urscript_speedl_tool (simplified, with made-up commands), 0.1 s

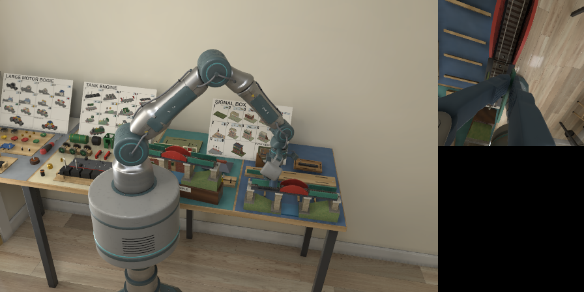R 273 950 1289, -2 100 -5, -16 -6 -99, 3. Base. Camera 1102, 3 52 86, 100 -5 0

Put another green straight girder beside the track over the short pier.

speedl(in_tool([-0.005, -0.003, 0.014, 0.00, 0.00, 0.00]), a=5)
rq_move(255)
set_base([0.000, 0.000, 0.00])
